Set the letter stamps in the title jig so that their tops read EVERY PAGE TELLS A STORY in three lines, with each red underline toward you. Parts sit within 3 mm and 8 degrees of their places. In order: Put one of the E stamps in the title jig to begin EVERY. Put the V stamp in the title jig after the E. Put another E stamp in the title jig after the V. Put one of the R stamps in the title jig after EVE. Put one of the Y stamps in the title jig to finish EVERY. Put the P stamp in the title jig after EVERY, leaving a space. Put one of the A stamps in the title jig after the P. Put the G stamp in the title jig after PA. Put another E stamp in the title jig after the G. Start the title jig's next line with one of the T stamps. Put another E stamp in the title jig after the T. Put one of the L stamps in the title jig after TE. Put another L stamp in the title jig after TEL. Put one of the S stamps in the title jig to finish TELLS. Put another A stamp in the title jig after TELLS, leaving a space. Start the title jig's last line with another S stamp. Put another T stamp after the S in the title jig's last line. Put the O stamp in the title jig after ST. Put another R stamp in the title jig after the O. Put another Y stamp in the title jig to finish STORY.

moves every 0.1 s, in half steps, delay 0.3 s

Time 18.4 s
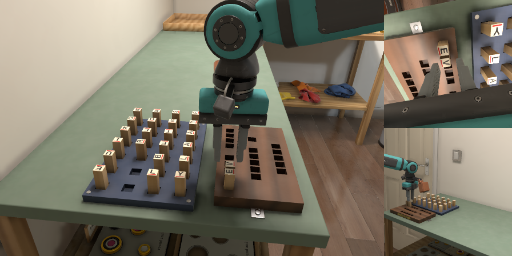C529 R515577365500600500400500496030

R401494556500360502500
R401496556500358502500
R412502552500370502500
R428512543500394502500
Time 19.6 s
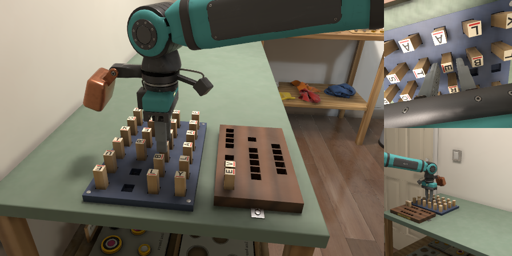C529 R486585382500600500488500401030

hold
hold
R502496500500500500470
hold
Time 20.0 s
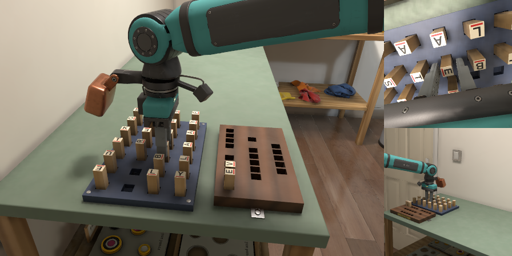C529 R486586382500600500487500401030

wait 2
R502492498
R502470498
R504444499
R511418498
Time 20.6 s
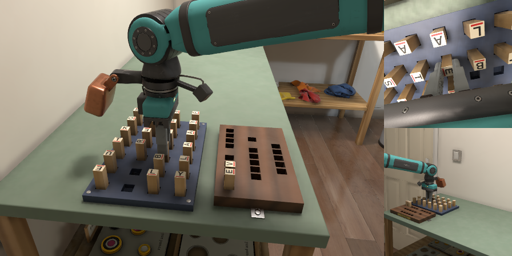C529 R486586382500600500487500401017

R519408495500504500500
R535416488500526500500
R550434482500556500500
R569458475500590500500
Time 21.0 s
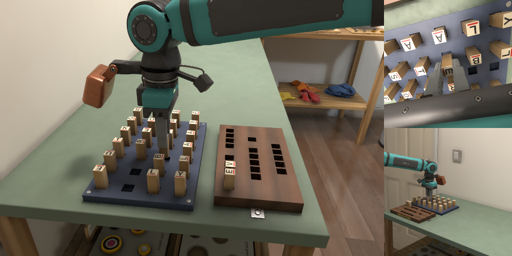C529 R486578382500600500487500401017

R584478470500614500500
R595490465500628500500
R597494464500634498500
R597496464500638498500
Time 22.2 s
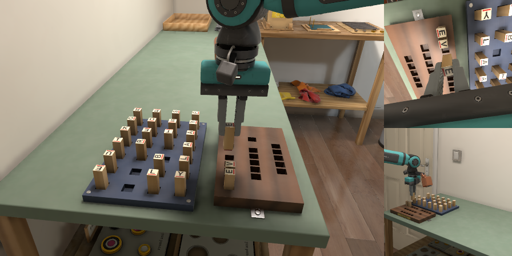C529 R518569370499600500400499509017

hold
R502532498
R500564498
R500582498
R502576500
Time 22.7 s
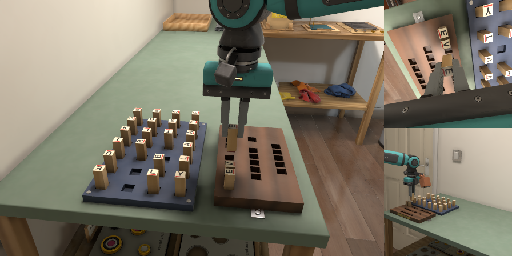C529 R519569370500600500401500512017

R504558501
R504544499
R502526498
hold
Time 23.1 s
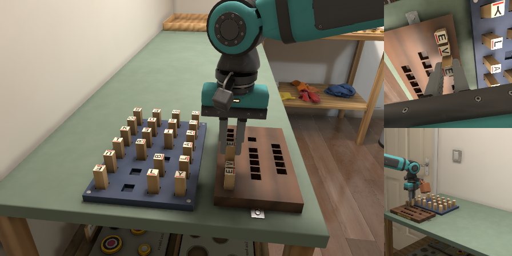C529 R519581370501600500401501512017

R502502500
hold
hold
R502500500500500500513
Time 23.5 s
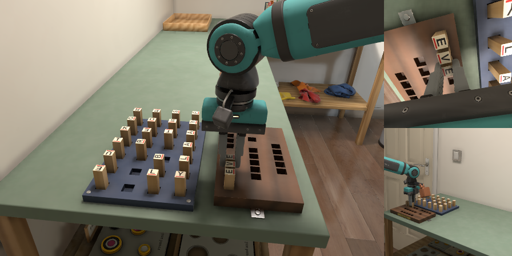C529 R519586370500600500401500512017

hold
hold
R502496498
R502480498
R502456498
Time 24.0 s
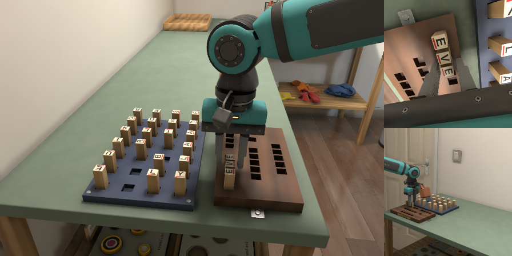C529 R519586370500600500401500512030

R489438504
R468434511
R434448521
R399464532
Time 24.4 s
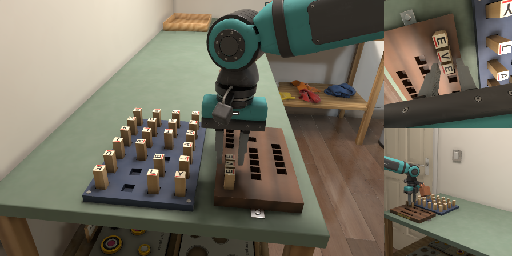C529 R518582370500600500401500512030

R376480538
R365488542
R361494543
R361496543
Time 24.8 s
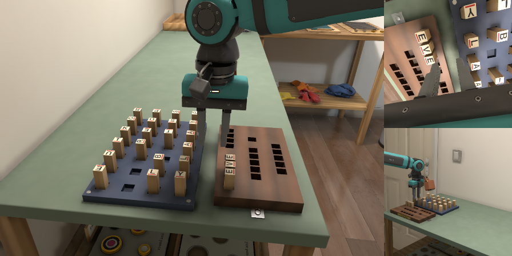C529 R505575374501600500401501512030

R374504540
R395514531
R430528521
R462546512
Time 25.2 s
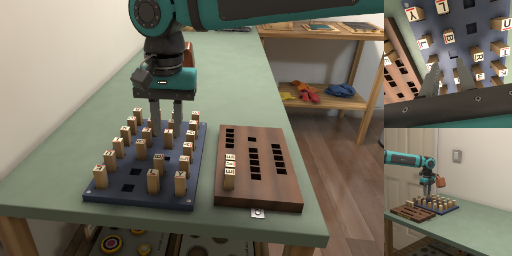C529 R483575381501600500401501512030

R485554506
R498550502
R502536500
hold
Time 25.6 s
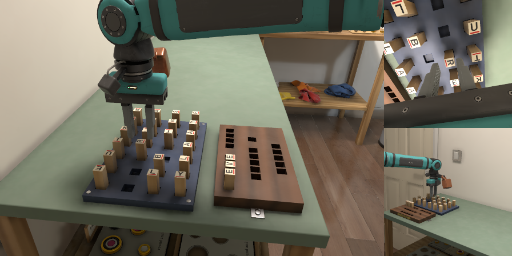C529 R473581384501600500401501512030

hold
hold
R502498498
hold
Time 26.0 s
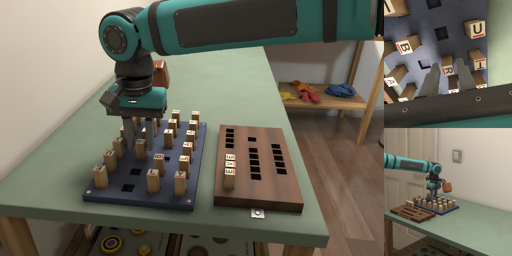C529 R473586384500600500401500512030

R502498498500500500470
hold
hold
hold
R502492500
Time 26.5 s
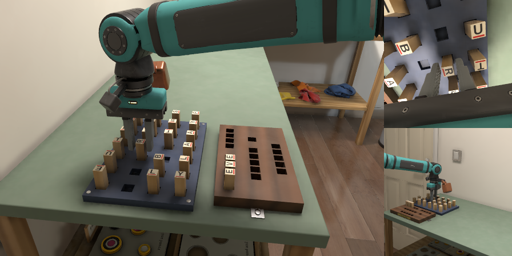C529 R473586384500600500401500512017

R502470500
R504444501
R511418498
R523406496
R552416491
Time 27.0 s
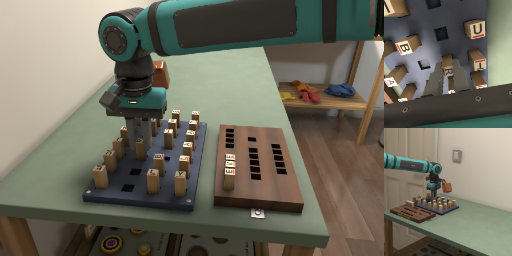C529 R473585384500600500401501512017

R586434484
R625458479
R655474471
R672488468
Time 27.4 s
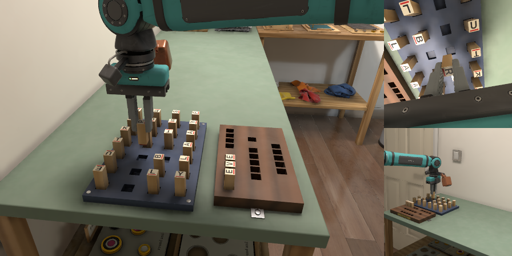C529 R477571383500600500401500512017

R676496469
R653504473500500500500
R617508479
R573508486
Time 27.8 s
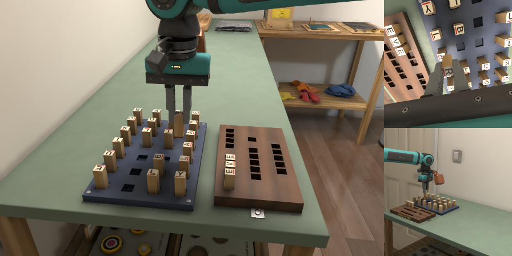C529 R501567379500600500401500512017

hold
hold
hold
hold
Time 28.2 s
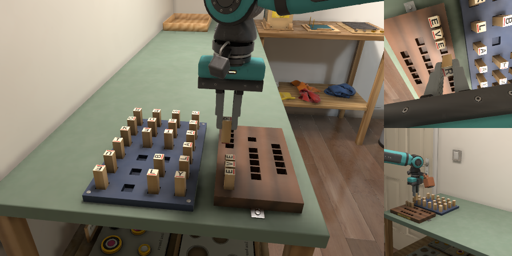C529 R519569376500600500401500512017

hold
hold
R502532498
R502564498
R502582498
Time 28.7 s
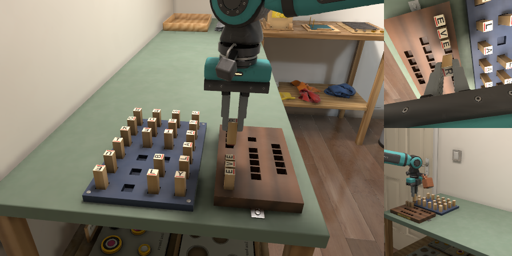C529 R520569376500600500401500512017

R502576500
R502560500
R502546500
R502528498
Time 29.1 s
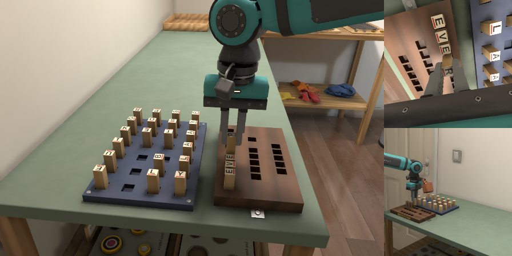C529 R520579375500600500401500512017

hold
hold
hold
R502500500500500500513
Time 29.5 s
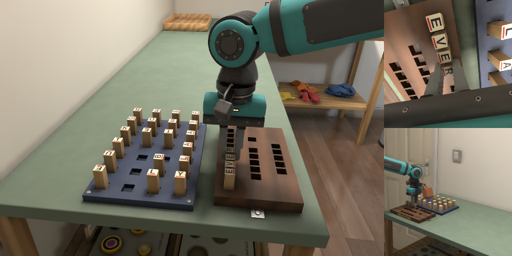C529 R520586375500600500401500512017

hold
hold
hold
R504482499
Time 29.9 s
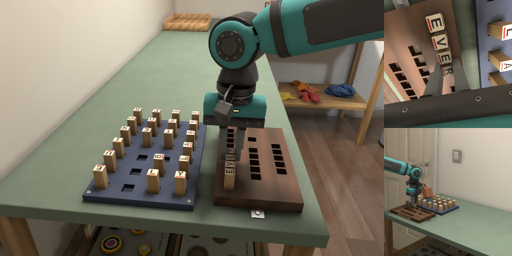C529 R520586375500600500401500512028

R504456499
R496436511
R483434532
R463446561
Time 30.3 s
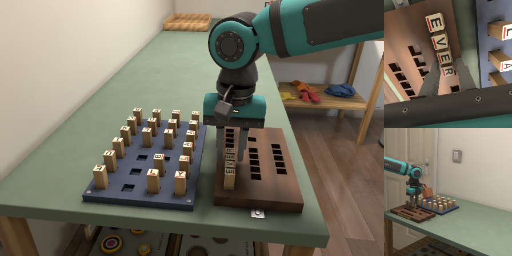C529 R520586375500600500401500512030

R446464590
R435478611
R429488622
R432500612
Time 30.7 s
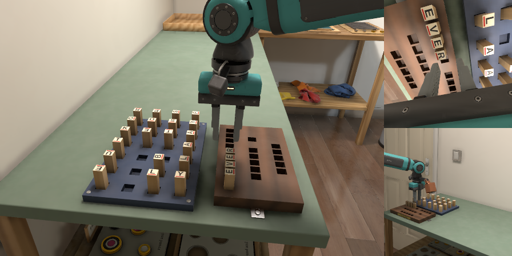C529 R515576383500600500401500512030

R446512592
R463528563
R480546535
R493554515
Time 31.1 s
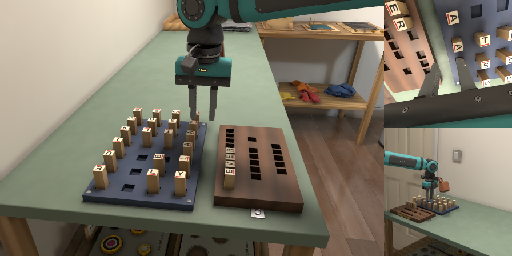C529 R504575401500600500401500512030

R499550506
R502536500
hold
hold
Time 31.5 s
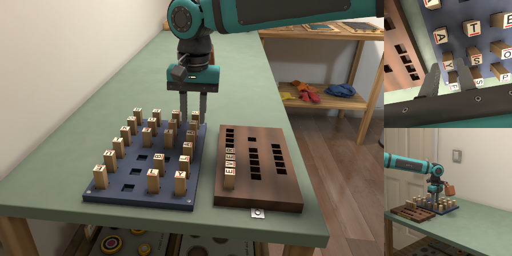C529 R501583405500600500401500512030

hold
hold
R504498501500500500470
hold
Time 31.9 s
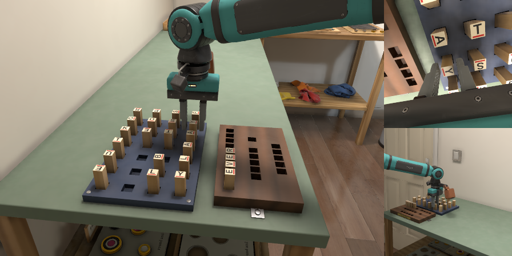C529 R501586405500600500401500512030

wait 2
R502494498
R502472498
R502444498
R507416493
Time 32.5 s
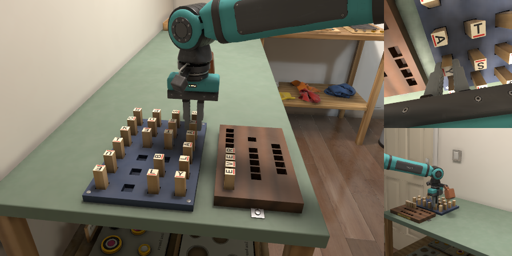C529 R501586406500600500401500512017

R515406484
R533416461
R551434436
R574460407
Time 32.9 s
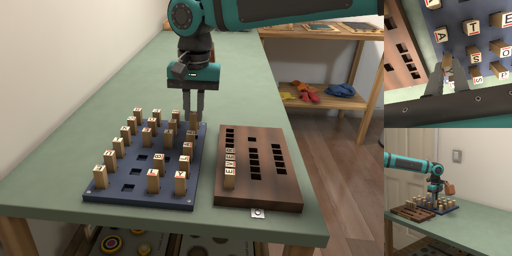C529 R502576405500600500401500512017

R590476389
R587494395
R571504415
R545508447
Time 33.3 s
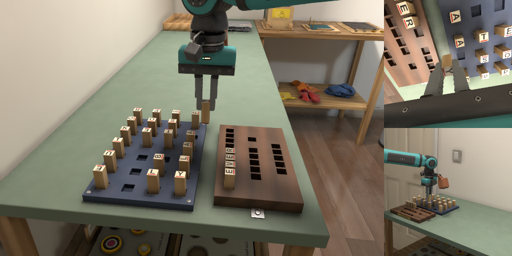C529 R511568392500600500401500512017

hold
hold
hold
hold
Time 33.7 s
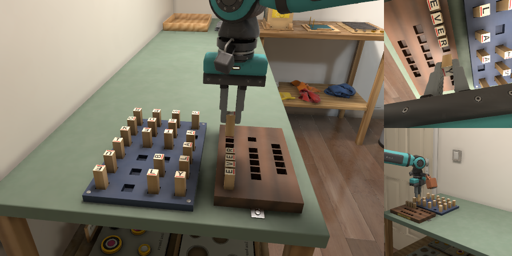C529 R520569382500600500401500512017

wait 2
R502532500
R502564500
R502582498
R502578498
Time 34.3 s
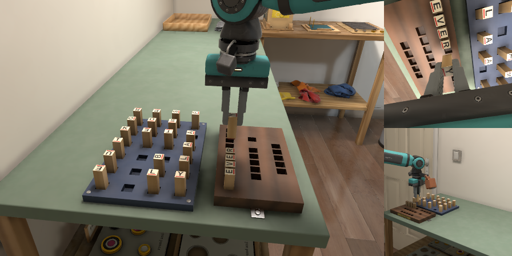C529 R520570381500600500401500512017

R502560498
R504544499
R502526500
hold
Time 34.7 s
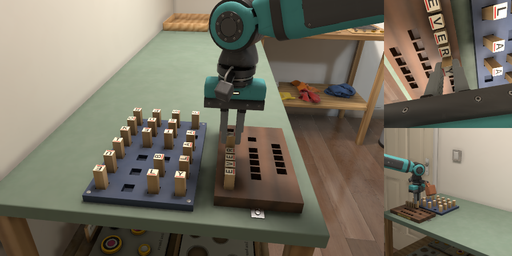C529 R520583381500600500401500512017

hold
hold
R502500500500500500513
hold
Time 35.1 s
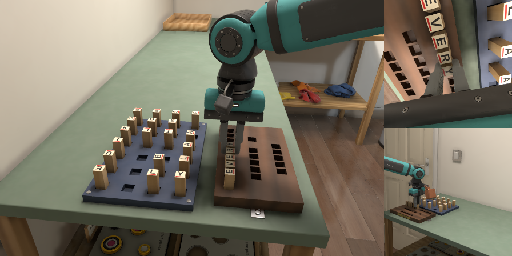C529 R520586381500600500401500512017

hold
hold
R502480498
R502456498
R490438511500488500500
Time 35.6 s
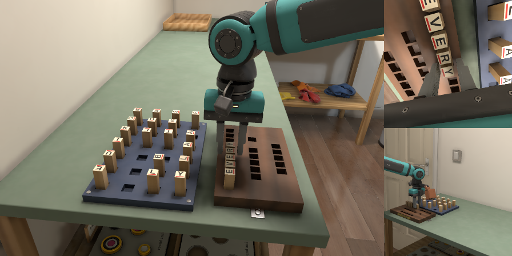C529 R520586381500600500401500512030

R468434531500464500500
R437448560500432500500
R408464588500400500500
R386480609500376500500
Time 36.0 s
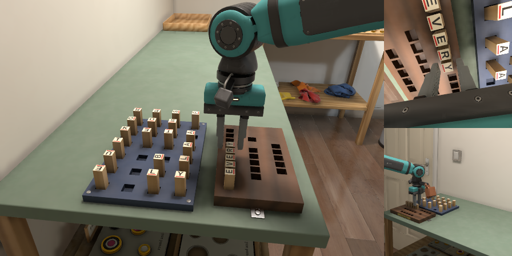C529 R520580382500600500400500509030

R374490619500364502500
R370496624500360502500
R369498626500358502500
R381504614500370502500
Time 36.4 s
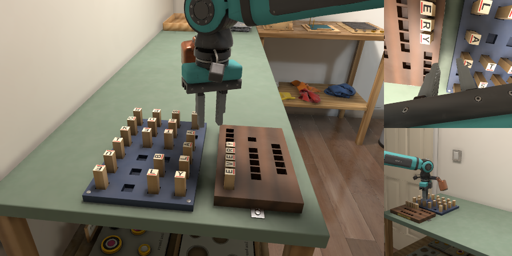C529 R505575396501600500410501457030

R403514593500394502500
R434528564500426502500
R465546537
R487554516502482500500
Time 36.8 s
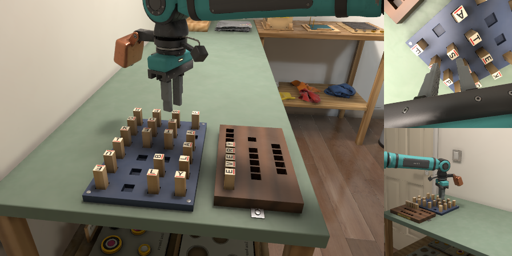C529 R486574413501600500456500410030

R497552506
R500538500
hold
hold
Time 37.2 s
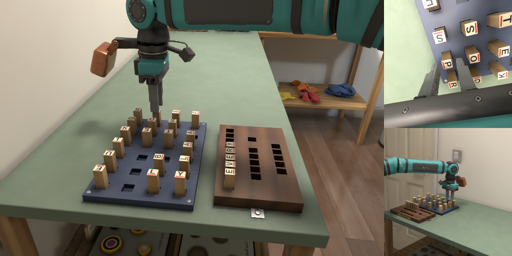C529 R478582421500600500488500401030

hold
hold
R504498501500500502470
hold
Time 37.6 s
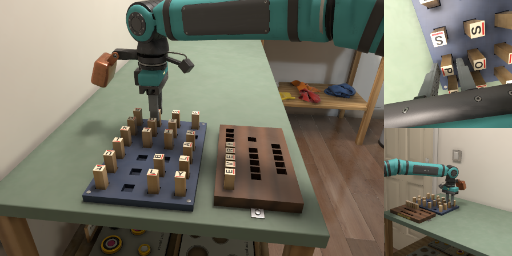C529 R478586421500600500488500401030

hold
R502496500500500500500
R502492500
R502470498
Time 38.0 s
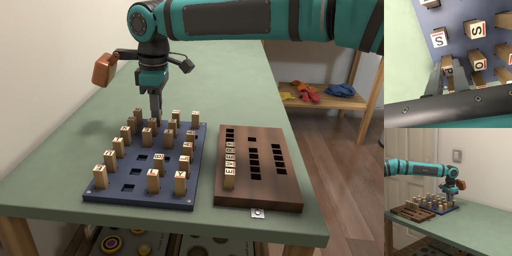C529 R478586421500600500488500401017

R502444498
R509418493
R518406489500504500500
R540416476500528500500
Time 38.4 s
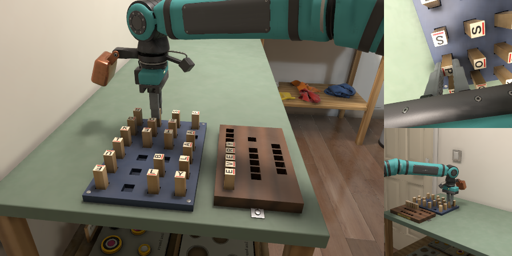C529 R478583421500600500488500401017

R563434462500558500500
R593458445500590500500
R613476430500614500500
R625488422500628500500
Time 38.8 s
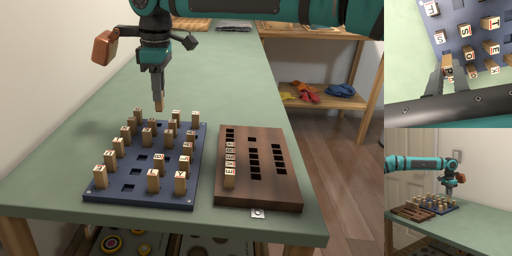C529 R482570418500600500476500403017

R629494418500636500500
R632496417500638500500
R629498418500634500500
R611502430500614500500
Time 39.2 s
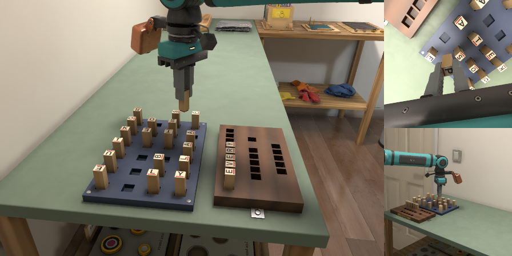C529 R501568407500600500421500438017

R586508446500588498500
R552508468498554498500
R525506484
R511500494500510500500
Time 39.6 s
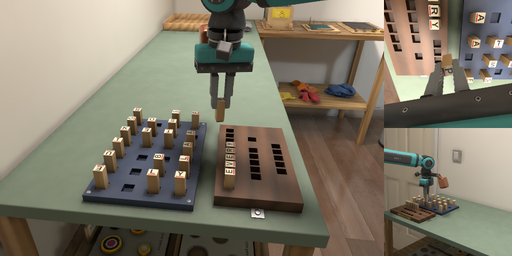C529 R519568395499600500400499500017

R504498499
hold
hold
R502532498
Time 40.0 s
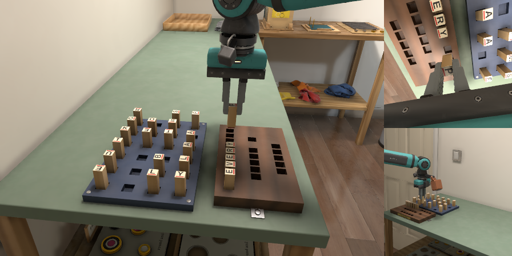C529 R522569393500600500401500512017

R502564498
R502584498
R502576500
R502560500
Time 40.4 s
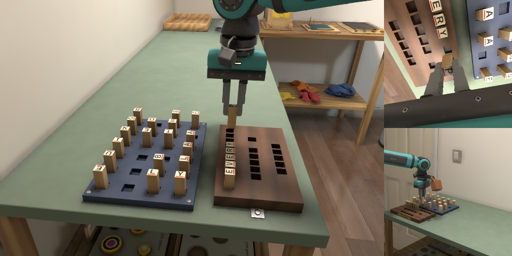C529 R522573393500600500401500512017

R504544499
R502526498
R502512498
hold
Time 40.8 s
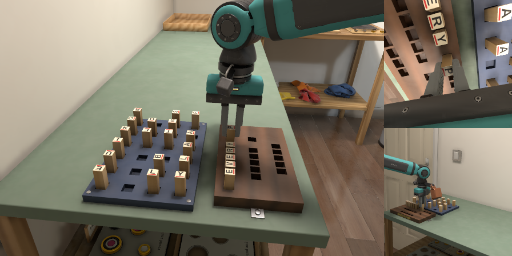C529 R522584393500600500401500512017

hold
R502500500500500500513
hold
hold
hold
